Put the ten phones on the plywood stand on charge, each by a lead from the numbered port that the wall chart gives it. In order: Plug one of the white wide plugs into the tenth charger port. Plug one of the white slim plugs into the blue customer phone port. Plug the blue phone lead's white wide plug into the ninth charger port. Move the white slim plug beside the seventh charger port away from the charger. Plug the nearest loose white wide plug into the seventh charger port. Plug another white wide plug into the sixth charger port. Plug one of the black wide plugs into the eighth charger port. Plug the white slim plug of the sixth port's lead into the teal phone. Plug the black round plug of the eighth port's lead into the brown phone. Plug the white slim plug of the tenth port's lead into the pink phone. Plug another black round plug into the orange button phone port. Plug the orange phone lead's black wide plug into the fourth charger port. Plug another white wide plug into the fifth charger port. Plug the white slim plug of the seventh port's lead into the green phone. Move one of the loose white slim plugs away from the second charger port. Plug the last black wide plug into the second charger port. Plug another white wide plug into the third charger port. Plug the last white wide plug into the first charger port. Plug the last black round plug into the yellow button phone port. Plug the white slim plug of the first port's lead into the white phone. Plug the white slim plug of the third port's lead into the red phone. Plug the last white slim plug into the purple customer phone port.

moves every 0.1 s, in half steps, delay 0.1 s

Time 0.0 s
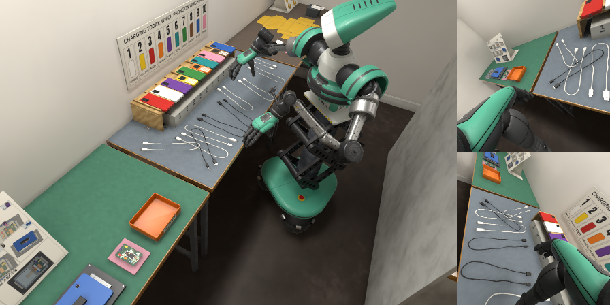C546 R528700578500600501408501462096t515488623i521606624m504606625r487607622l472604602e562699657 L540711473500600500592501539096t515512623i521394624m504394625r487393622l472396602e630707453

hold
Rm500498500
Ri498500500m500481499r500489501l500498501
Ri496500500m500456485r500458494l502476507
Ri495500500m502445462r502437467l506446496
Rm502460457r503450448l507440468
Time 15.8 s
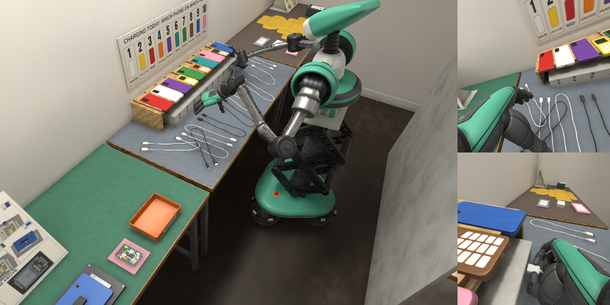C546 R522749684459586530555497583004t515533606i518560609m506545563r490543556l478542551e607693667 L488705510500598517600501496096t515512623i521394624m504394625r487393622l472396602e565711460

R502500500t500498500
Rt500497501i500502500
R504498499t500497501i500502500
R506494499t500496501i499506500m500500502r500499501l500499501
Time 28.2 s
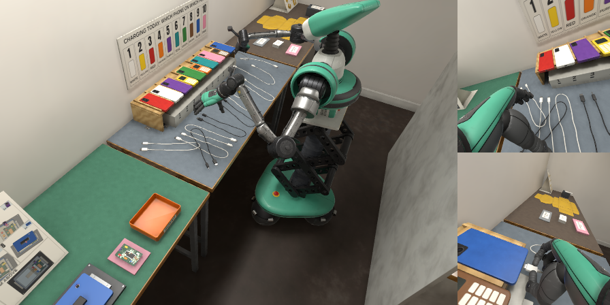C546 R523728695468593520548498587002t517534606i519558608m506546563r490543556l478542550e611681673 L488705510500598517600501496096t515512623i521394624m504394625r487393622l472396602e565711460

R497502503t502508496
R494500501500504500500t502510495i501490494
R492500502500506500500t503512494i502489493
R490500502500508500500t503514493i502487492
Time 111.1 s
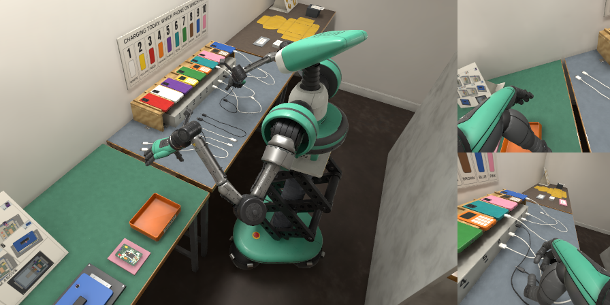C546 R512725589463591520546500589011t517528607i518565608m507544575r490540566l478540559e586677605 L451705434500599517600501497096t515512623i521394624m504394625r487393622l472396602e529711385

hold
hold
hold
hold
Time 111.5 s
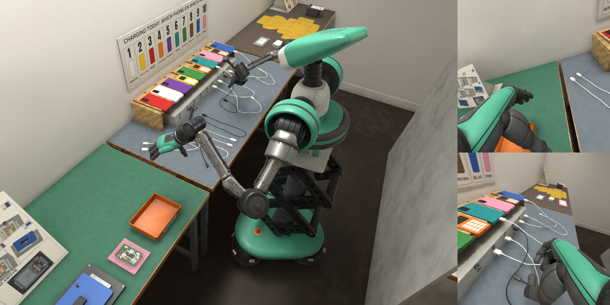C546 R514724593463591520546500589011t517528607i518565608m507544575r490540566l478540559e588677609 L453706438500599517600501497096t515512623i521394624m504394625r487393622l472396602e531711389

hold
hold
hold
hold
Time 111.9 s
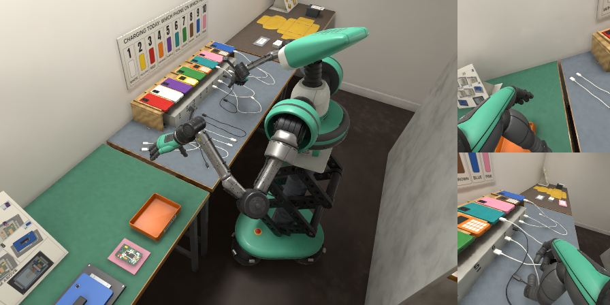C546 R515724594463591520547500588011t517528607i518565608m507544575r490540566l478540559e588677609 L453705439500599517600501497096t515512623i521394624m504394625r487393622l472396602e531711389

R496510501
R489528505
R479556507
R471580509
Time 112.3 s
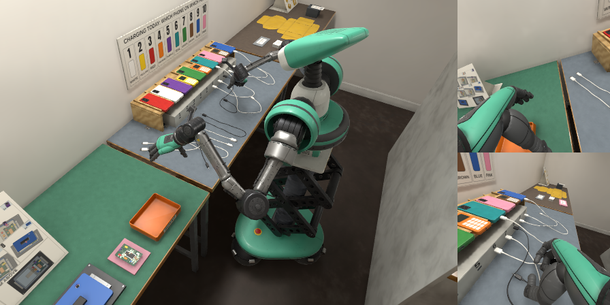C546 R514727594463591520547500588011t517528607i518565608m507544575r490540566l478540559e587678609 L453705438500598517600501497096t515512623i521394624m504394625r487393622l472396602e531711389

R469590510500498500500e478530487
R469584510e478526487
R480562509e485522489
R489536505e494514493
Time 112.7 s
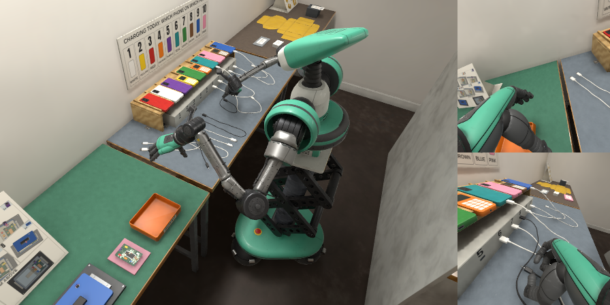C546 R507745596463591520546499589011t517528607i518565608m507544575r490540566l478540559e583685606 L453706438500598517600500497096t515512623i521394624m504394625r487393622l472396602e531711389

R496514501
R500504500
hold
hold
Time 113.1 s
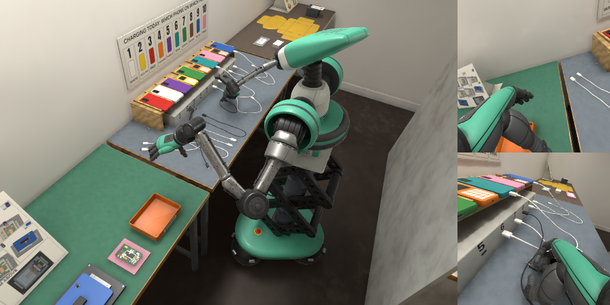C546 R506750597463591520546500589011t517528607i518565608m507544575r490540566l478540559e582687605 L453705438500598517600501497096t515512623i521394624m504394625r487393622l472396602e531711389

hold
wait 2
R500498502
hold
hold
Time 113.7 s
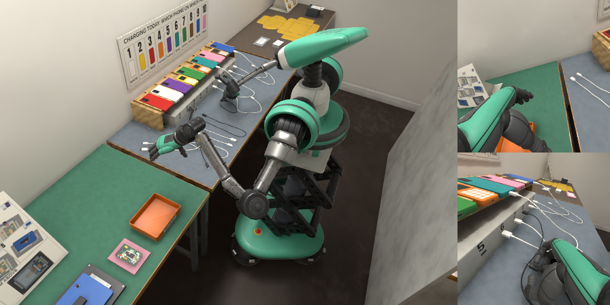C546 R506750597463591520546500589011t517528607i518565608m507544575r490540566l478540559e582687605 L453706438500598517600500497096t515512623i521394624m504394625r487393622l472396602e531711389

hold
R504502501t500501500i499499500
R511506501
R517512504500502502500i500499500
R520516507
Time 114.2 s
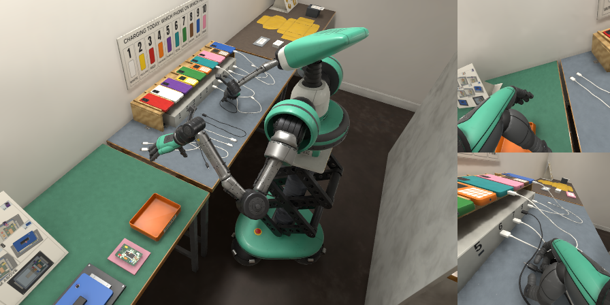C546 R507751597463591520546500589010t517529607i517565608m507544575r490540566l478540559e583687606 L453706438500598517600500497096t515512623i521394624m504394625r487393622l472396602e531711389

R520520507500502500500
R518522506
R509520504
R502516501
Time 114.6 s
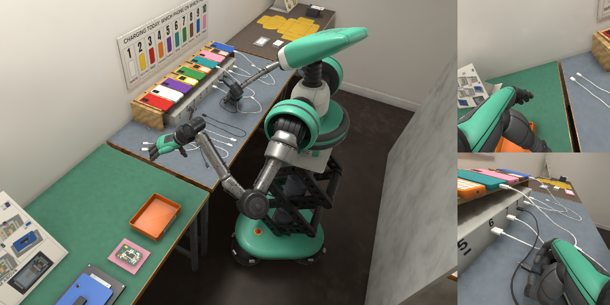C546 R511755598463591520547500588010t517529607i518564608m507544575r490540566l478540559e586688606 L453706438500598517600501497096t515512623i521394624m504394625r487393622l472396602e531711389

R497512503
R493508504
R491504504
R489502505
